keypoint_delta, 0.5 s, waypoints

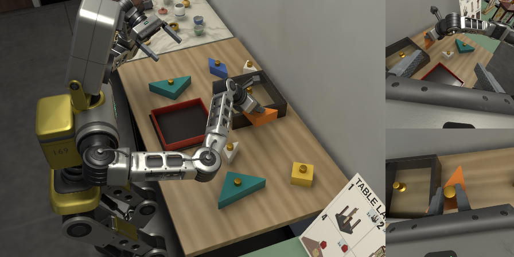R 194 1043 1163, 62 71 33, 47 0 -88, 24. L -124 828 1237, 70 48 -52, -61 5 -79, 110. Base. Camera 1192, -3 70 71, 100 4 0

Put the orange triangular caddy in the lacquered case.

R456495473427499547438499595 L500500500 B500500500
